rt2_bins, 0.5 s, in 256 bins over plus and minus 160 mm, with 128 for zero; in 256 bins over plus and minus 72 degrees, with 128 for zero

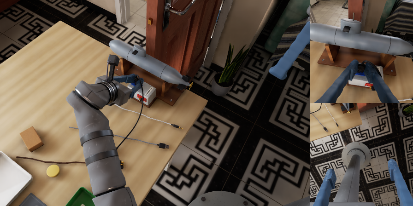R 326 -94 375, 0 0 -100, 17 -99 0, 124. L 649 98 93, 26 -78 -58, -95 -31 0, 15. Camera 236 388 757, 39 -36 -85, -63 -77 4

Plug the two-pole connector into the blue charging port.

0 128 128 128 128 128 128 0 129 128 137 128 128 128 254
